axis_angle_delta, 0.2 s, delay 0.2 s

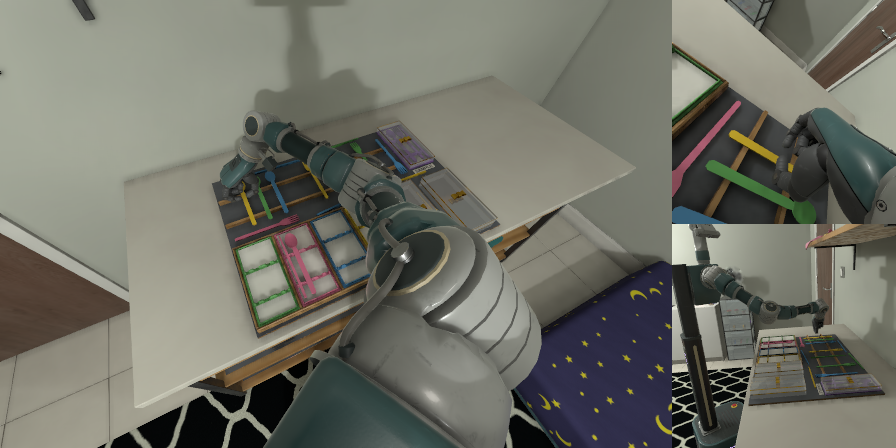R 598 -337 51, -1 0 -100, 51 86 -1, 4, tips 17 33 106, 18 61 108, 6 43 74, -10 40 66, -21 39 59. Base. Head -56 55. Camera 95 -65 656, 32 -47 -82, -83 -56 0

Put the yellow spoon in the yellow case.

position: 2.7 -1.0 -1.2; rotation: -0.55 -0.31 0.78 0.7; gripper: 0.4; thumb: 0.0 0.0 0.0; index: 0.0 0.0 0.0; middle: 0.0 0.0 0.0; ring: 0.0 0.0 0.0; little: 0.0 0.0 0.0
base: 0.0 0.0 0.0
head: 0.1 0.0
